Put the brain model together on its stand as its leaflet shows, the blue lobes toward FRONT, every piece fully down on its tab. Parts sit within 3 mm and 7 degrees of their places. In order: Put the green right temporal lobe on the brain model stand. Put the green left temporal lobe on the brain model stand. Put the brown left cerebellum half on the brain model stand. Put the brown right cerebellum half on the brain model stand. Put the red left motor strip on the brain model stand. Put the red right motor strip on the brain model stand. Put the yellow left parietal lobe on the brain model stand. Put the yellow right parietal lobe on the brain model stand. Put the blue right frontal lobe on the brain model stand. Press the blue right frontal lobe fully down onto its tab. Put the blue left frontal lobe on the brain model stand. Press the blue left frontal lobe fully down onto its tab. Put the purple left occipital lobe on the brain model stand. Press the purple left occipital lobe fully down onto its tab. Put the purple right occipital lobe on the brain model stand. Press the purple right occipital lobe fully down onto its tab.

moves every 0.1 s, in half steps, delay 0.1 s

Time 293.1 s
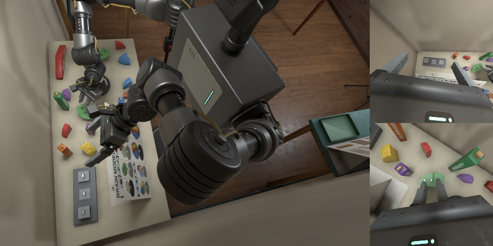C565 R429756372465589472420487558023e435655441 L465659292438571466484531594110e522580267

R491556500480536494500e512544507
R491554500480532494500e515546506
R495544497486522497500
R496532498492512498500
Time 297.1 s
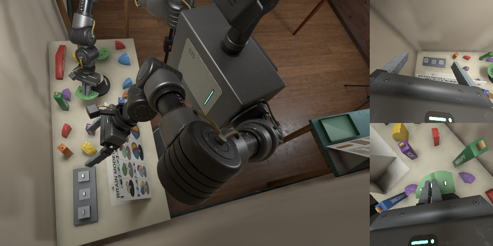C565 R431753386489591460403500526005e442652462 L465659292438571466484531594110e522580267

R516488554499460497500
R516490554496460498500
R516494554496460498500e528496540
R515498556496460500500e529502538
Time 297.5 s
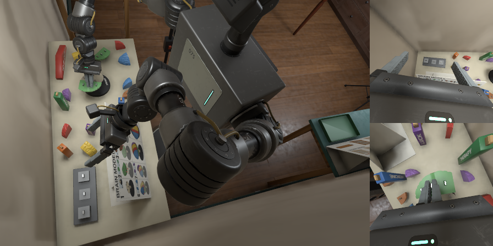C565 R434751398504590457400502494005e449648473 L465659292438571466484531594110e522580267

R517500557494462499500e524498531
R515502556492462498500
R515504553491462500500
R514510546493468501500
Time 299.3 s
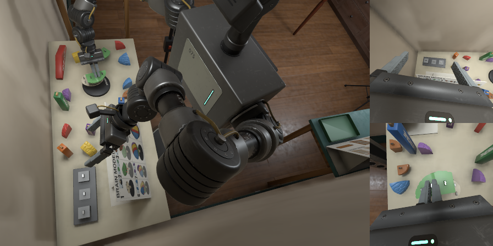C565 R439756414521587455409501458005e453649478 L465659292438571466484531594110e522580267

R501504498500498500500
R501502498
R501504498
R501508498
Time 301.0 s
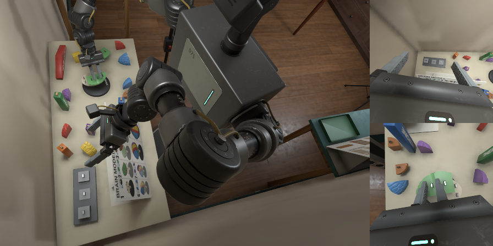C565 R439759414522587455410501457020e452650477 L465659292438571466484531594110e522580267

R501482503
hold
hold
hold
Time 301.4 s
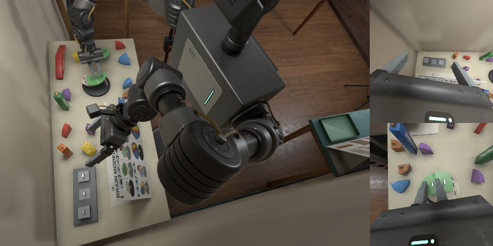C565 R439755415522587455410501457020e453649478 L465659292438571466484531594110e522580267

hold
R500498500
hold
hold
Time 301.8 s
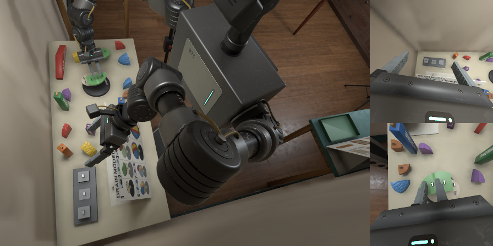C565 R439755415522587455410501457020e453649478 L465659292438571466484531594110e522580267

R500500500
R501498507503504499500
R500494521505512498500
R499490531510522499500
R498490533514530499500
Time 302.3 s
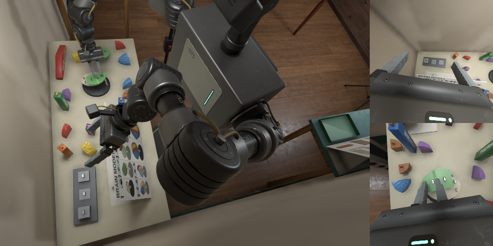C565 R439754417520588456408502462020e454648480 L465659292438571466484531594110e522580267

R499490531519536499500
R500492530519536499500
R499492531517538498500
R497494530516538500500
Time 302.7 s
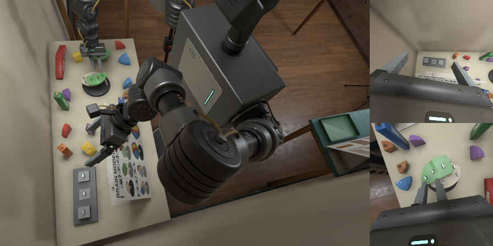C565 R438753424512592463401506485020e459646485 L465659292438571466484531594110e522580267

R497494530516538500500
R498496533513538500500
R498496533512538502500
R498496533512540502500
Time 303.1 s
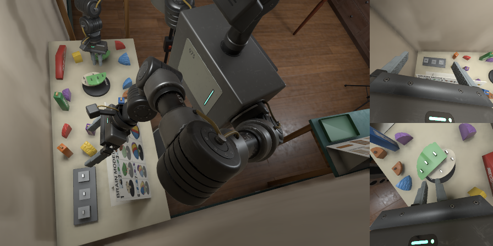C565 R438752430503596471401507513020e463645489 L465659292438571466484531594110e522580267

R499496531512540504500
R499498531512540504500
R499498531512540504500
R498498533509538505500
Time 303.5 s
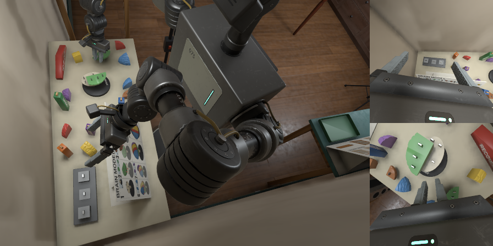C565 R437751437492598480410502543020e468644493 L465659292438571466484531594110e522580267

R498500533508538506500
R498502533507540508500
R499502531507540508500
R499504531507540508500
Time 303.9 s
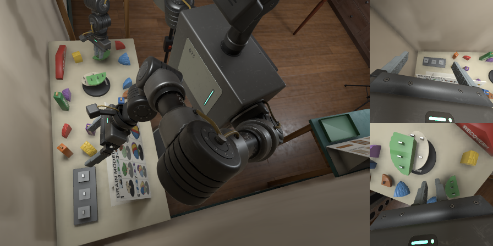C565 R437751443484598487423496563020e470644495 L465659292438571466484531594110e522580267

R499506531506540510500
R499508531503540511500
R499508531503538511500
R499510531503540511500
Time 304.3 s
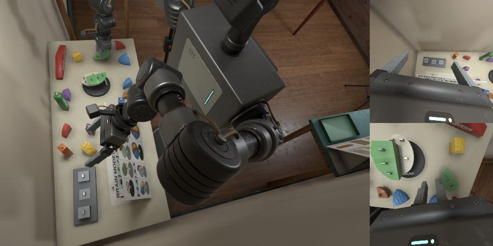C565 R437752450476597496443489582020e473644496 L465659292438571466484531594110e522580267

R498512529502540513500
R498514529501538514500
R497516528500538516500
R499518527500538516500
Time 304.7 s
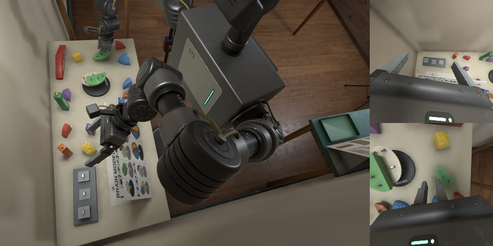C565 R436755455467594505468484594020e473644496 L465659292438571466484531594110e522580267

R498518524499538515500
R498518524498538517500
R498520524497538519500
R499520522497536519500
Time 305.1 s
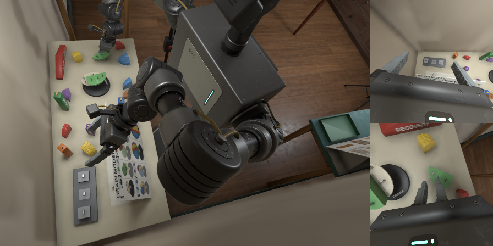C565 R436759461458590515500483599020e471647495 L465659292438571466484531594110e522580267

R498518521497536519500
R498520521496536520500
R498520521495534522500
R499522520493534521500
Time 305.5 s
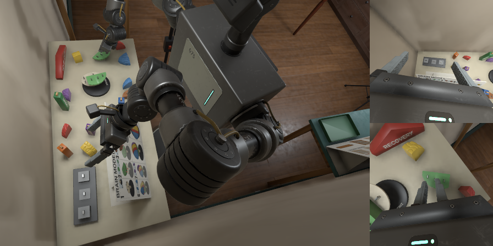C565 R435763465452585523523487596020e469650493 L465659292438571466484531594110e522580267

R499520520493532521500
R496520516493532521500e493534487
R495520513494526520500
R496522507498516512500
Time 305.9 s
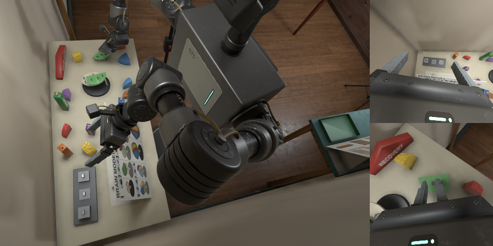C565 R434768469446578531547498588020e466657490 L465659292438571466484531594110e522580267

R495516504499508506500
R497510501
hold
hold
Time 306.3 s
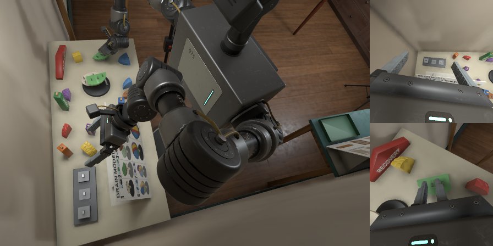C565 R434770470445577532550500586020e465659488 L465659292438571466484531594110e522580267

R500500500
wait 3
R497516501
R493532501
R493538501
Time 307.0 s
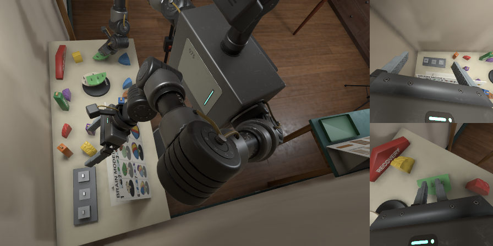C565 R433771470445577532550500587020e465660487 L465659292438571466484531594110e522580267

R492532502
R495524502
R497516501
R500508500
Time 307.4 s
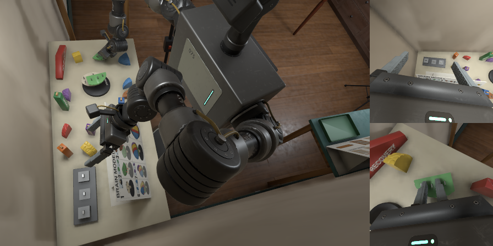C565 R432778470445577532550500587020e463665484 L465659292438571466484531594110e522580267

hold
hold
R500500500499500502480
hold
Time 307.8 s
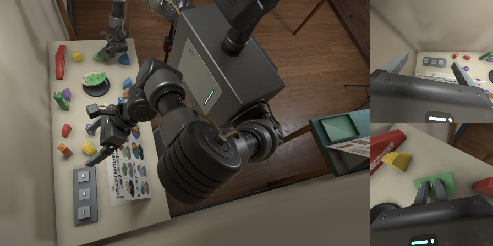C565 R432779470444577532550500587020e463666483 L465659292438571466484531594110e522580267

hold
hold
hold
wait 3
R501476498502496496500
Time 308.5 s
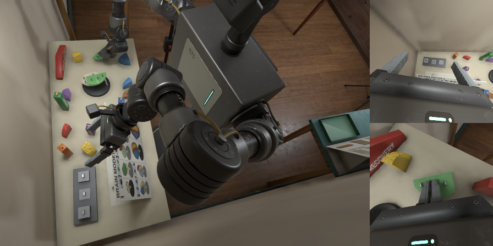C565 R432779470444576532550500587005e463666483 L465659292438571466484531594110e522580267

R500456496501492494500
R499454493502482488500
R501470489505472482500
R501480485505466478500
